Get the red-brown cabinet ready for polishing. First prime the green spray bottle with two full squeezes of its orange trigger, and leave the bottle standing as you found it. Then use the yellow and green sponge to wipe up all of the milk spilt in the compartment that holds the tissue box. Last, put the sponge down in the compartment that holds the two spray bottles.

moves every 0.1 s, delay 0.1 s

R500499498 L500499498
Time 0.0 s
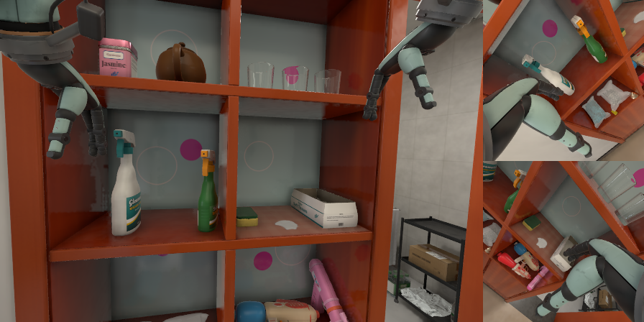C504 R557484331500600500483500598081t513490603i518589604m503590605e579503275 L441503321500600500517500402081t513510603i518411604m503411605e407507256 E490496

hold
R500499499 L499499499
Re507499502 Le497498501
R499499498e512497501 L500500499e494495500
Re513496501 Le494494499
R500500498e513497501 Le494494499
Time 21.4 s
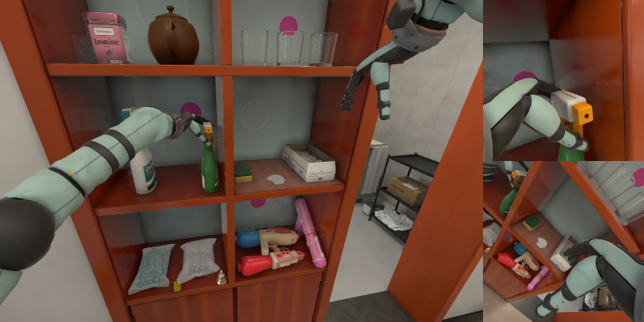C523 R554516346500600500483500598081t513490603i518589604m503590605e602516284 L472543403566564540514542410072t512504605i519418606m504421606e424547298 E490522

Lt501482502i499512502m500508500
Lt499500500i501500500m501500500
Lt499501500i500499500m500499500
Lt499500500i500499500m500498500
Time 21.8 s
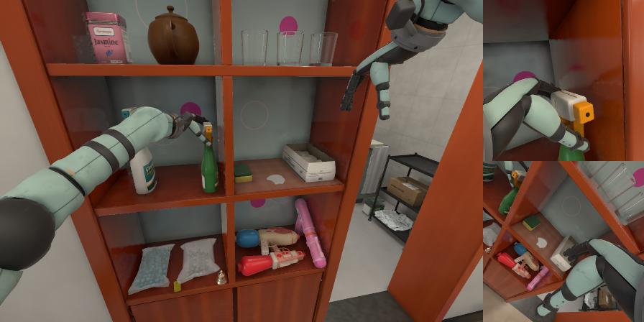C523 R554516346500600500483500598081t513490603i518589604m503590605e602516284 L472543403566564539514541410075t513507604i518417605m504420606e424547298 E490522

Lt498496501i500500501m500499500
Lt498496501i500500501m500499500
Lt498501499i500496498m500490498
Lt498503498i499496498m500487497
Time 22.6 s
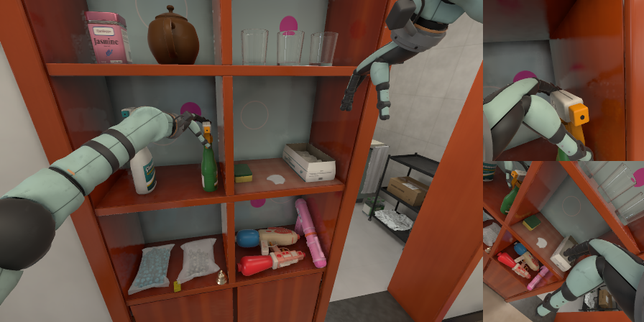C523 R554516346500600500483500598081t513490603i518589604m503590605e602516284 L472543403566564539514541410081t512516600i518406602m503405603e424546298 E490522

Li500499498
L499498498i500501501
hold
hold
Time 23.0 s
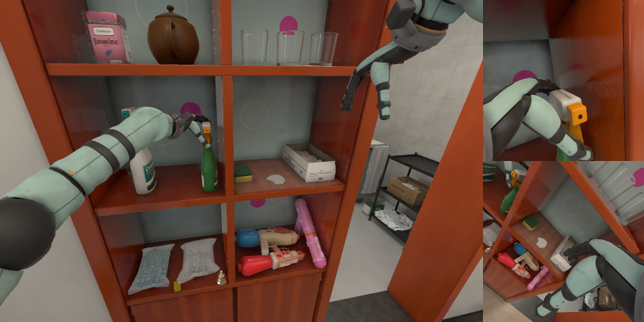C523 R554516346500600500483500598081t513490603i518589604m503590605e602516284 L472544403566565539514541410081t512515601i517405600m503406603e424547298 E490522

Lt500501500i500502502m500506502
Li500506504m500512502
Li500512504m500512502
Li500509503m500511501
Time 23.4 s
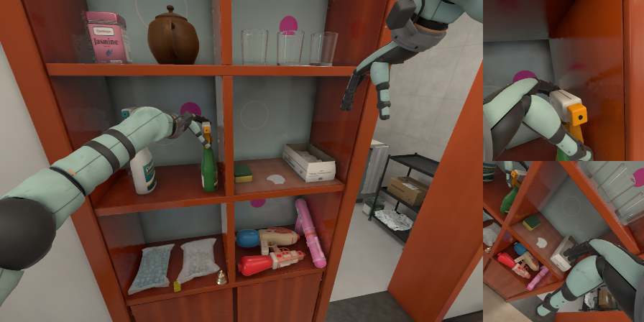C523 R554516346500600500483500598081t513490603i518589604m503590605e602516284 L472543403566564539514541410081t512515601i517407603m504412605e424546298 E490522

Lt500493502i500504501m500501500
Lt500477505i499510503m500503500
Lt501464505i499519504m500507500
Lt501463503i498523504m500510500
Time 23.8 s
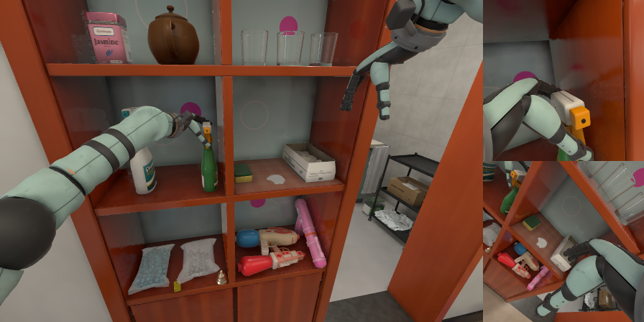C523 R554516346500600500483500598081t513490603i518589604m503590605e602516284 L472543404566564539514541410081t512514601i518412605m504419606e424546298 E490522

Lt503465502i498525503m500512499
Lt505469502i498524503m500512499
Lt505469501i498522502
Li498520502m500510499
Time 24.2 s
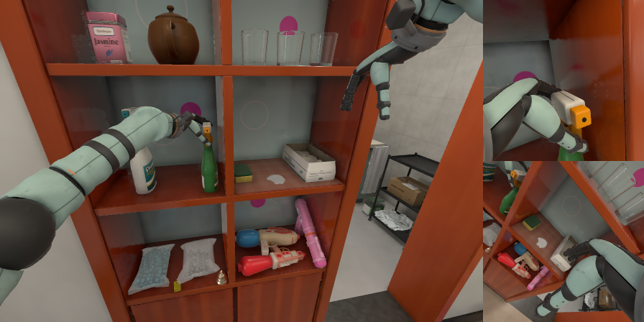C523 R554516346500600500483500598081t513490603i518589604m503590605e602516284 L472543403566564539514541410073t511506604i519418606m503423606e424546298 E490522

hold
Lt501484502i499510502m500505500
Lt499500500i501500500m500501500
Lt499501500i501500500m500499500
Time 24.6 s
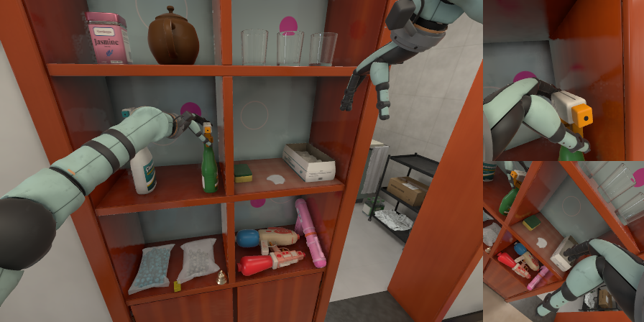C523 R554516347500600500483500598081t513490603i518589604m503590605e602516285 L472543404566564539514541410074t513507604i518417606m503423606e424546298 E490522

Lt498499501i500501500m500498500
Lt497497501i499500500m500499500
Lt497495502i499500500m500499500
Lt497500499i499493496m500489498
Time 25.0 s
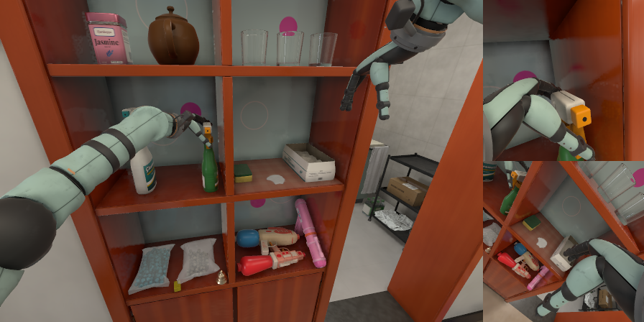C523 R554516347500600500483500598081t513490603i518589604m503590605e602516285 L472543404566565539514540410081t514515602i519413605m503418606e425546299 E490522

Lt497505496i499486491m501482494
Lt498508493i499483487m501480491
Lt502509493i500488492m500489494
Lt498506494i500497498m500497497
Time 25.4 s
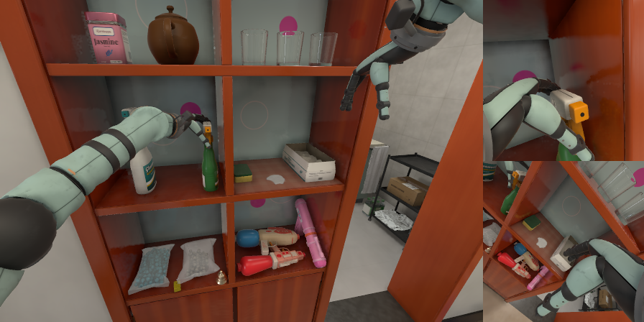C523 R554516346500600500483500598081t513490603i518589604m503590605e602516284 L472543403566565539514540410081t513521598i518400597m504402601e424546298 E490522

Lt499505495i500503503m500501500
Lt499499501
Lt501496504i500503503
hold
